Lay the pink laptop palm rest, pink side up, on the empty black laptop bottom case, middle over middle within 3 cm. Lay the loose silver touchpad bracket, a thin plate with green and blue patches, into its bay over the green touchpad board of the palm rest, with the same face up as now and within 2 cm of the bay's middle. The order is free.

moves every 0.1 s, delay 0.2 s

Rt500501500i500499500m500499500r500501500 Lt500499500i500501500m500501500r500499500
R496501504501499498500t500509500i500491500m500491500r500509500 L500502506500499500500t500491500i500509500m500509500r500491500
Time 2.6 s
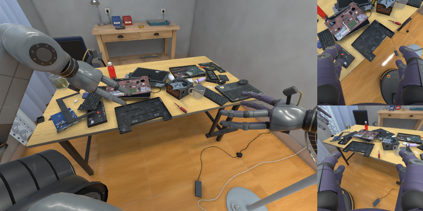C542 R574584341438538569575502566152t522413676i522587676m478587676r478413676e615618204 L448578360525580554587506452151t522588676i522412676m478412676r478588676e376600274

R489504511503499496500t500512500i500488500m500488500r500512500 L499506515500497500500t500488500i500512500m500512500r500488500
R480508520505498494500t500510500i500489500m500489500r500511500 L498510526501496500500t500489500i500511500m500511500r500489500
R473511527506497491500t500507499i500490499m500490499r500510499 L497513536501494500500t500493500i500511500m500511500r500489500
R468512531508497489500t500505500i500489500m500489500r500511500 L496515542501493499500t500495500i500511500m500511500r500489500
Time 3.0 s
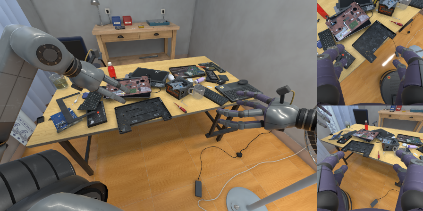C542 R570586344439538569574497567134t522423676i522577676m478576676r478424676e615619206 L448580365523580555589506454135t522577676i522423676m478423676r478577676e375599275

R466513534509496488500t500505500i500489500m500489500r500511500 L496516546502492499500t500495500i500511500m500511500r500489500
R465513534509496488500t500507500i500488500m500488500r500512500 L496517547503492500500t500494500i500504500m500504500r500496500
R464513535509496488500t500508500i500489500m500489500r500511500 L496517548503492500500t500493500i500504500m500504500r500496500
R464514535509496488500t500509500i500496500m500496500r500504500 L496517548503491499500t500492500i500504500m500504500r500496500
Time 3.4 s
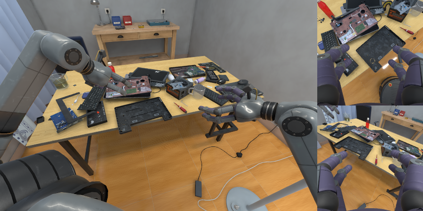C542 R557591358441540570568477570114t522431676i522563676m478563676r478437676e612620218 L446587384517579558593506464114t522569676i522436676m478436676r478564676e374594280

R465514535508496488500t500509500i500495500m500495500r500505500 L496516548503491499500t500500501i500507500m500507500r500493500
R465513534508496488500t500509500 L496516547503492499500t500492500i500520499m500520499r500480499
R465513534509496488500t500499500i500495500m500495500r500505500 L496516547503492499500t500497500i500501500m500501500r500499500e500476522
R465514535509496487500t500508500i500482499m500482499r500518499 L496516548504492499500t500497499i500501500m500501500r500499500e501473523
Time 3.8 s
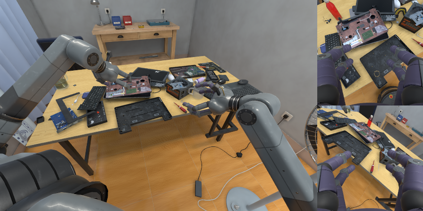C542 R541597374443542571557457570093t522442676i522555676m478555676r478445676e607620233 L444594405510578562597506477102t522563677i522442676m478442676r478558676e373586289

R464514535508496487500t500503500i500499500m500499500r500501500 L496515548504492499500t500501499i500491500m500491500r500509500
R464514535508496488500t500501500i500501500m500501500r500498500 L496515548504492498500i500494500m500494500
R465513535508496488500t500499500i500508500m500508500r500492500 L496515548504492498500t500501500r500505500
R465513534508496487500 L496515548504492499500
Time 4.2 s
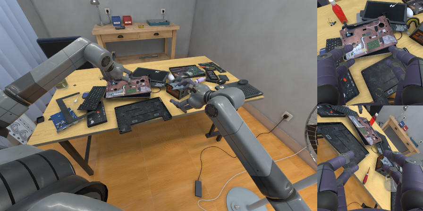C542 R525603389447544572542439567079t522448676i522546676m478546676r478454676e599618247 L442601426503575566599506489096t522559676i522444676m478444676r478556676e374574300

R465513534508495487500t500501500i500503500m500503500 L497515548504492499500
R465514535507495487500 L496515548504492498500
R465514535507495487500r500499500 L496515548504492498500e532458534
R465514535508495487500 L496514548504492499500
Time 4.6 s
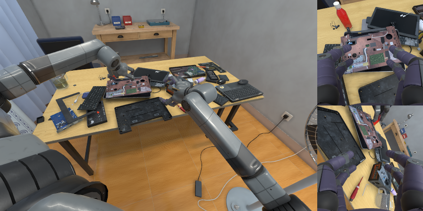C542 R510609405450545574523425562085t522447676i522552676m478552676r478449676e589614261 L440608447496572569600504502100t522560676i522441676m478441676r478559676e380554314

R465514535508495487500 L496515548504492499500
R466513533507496488500 L497513546505493498500
R469511530506496489500 L498513542504493498500e545490528
R475509524505497491500 L499510534504495498500e542492524
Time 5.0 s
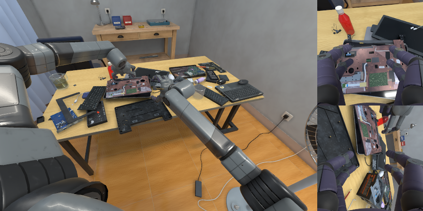C542 R495616420453547575502416554085t522447676i522552676m478552676r478448676e575606274 L438615468488569572599502515100t522560676i522440676m478440676r478559676e397539329

R483506517504498493500 L500505525503496499500e532497516
R490504509502499496500 L500502514e520500510
R496501503 L500500505502499500500
R500500500500500500500
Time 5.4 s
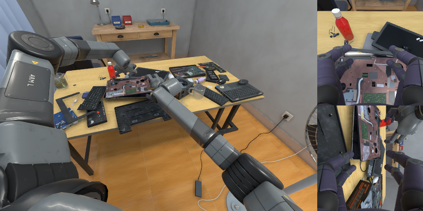C542 R485619430455548576489413548085t522447676i522552676m478552676r478448676e562597282 L437619482484566573598499522100t522560676i522440676m478440676r478559676e414536339

hold
R500499500 L501499500
L499504505
L497510512e514508508
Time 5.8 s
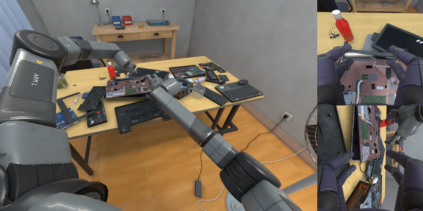C542 R484620430455548576489413548085t522447676i522552676m478552676r478448676e560596283 L437619483483565574597499522100t522560676i522440676m478440676r478559676e416536341

L497512513499500500500e518508509
L498509510e516505507
L499505507e514501505
L501508503500501500500e517497505
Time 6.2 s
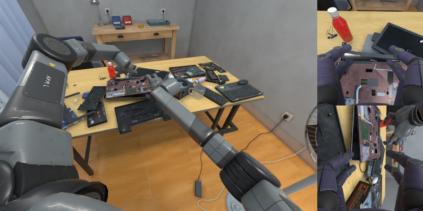C542 R484620430456548576489413549085t522447676i522552676m478552676r478448676e560596283 L436623487483566573597499523100t522560676i522440676m478440676r478559676e421539343

L501511502499501500500e523495506
L498504507501500500500e525494505
L497497508e520494503
Le512496502
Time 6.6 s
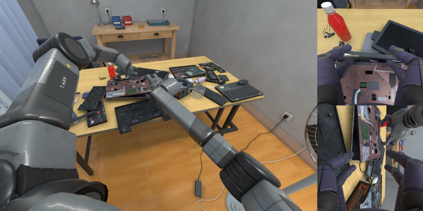C542 R484620430456548576489413548085t522447676i522552676m478552676r478448676e560596283 L436627489484566573598500522100t522560676i522440676m478440676r478559676e429538346

L499498500
L500500500
hold
hold
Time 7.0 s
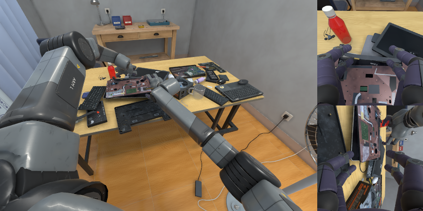C542 R484619430456548576489413548085t522447676i522552676m478552676r478448676e560596283 L435626491484565574598499522100t522560676i522440676m478440676r478559676e435536347

hold
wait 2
L501499499
hold
hold
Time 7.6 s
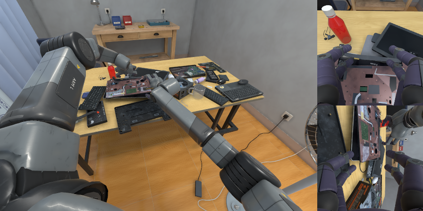C542 R484619430456548576489413548085t522447676i522552676m478552676r478448676e560596283 L435626491484565574598499522100t522560676i522440676m478440676r478559676e435537347

hold
L500491500
L500484501
L499493502
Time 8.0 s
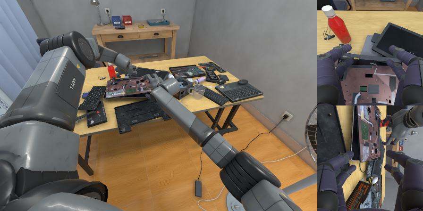C542 R484620430456548576489413548085t522447676i522552676m478552676r478448676e560596283 L435626491484565574598499522100t522560676i522440676m478440676r478559676e435536347

L499507502e511503503
L499509502e515501504
Le508499502
hold
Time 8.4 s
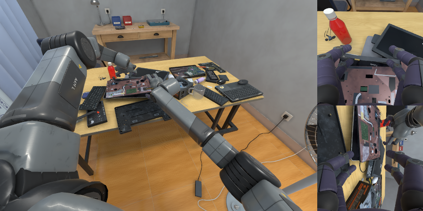C542 R484620430456548576489413548085t522447676i522552676m478552676r478448676e560596283 L435625492484566574598499522100t522560676i522440676m478440676r478559676e436536347

hold
L500499500
hold
hold
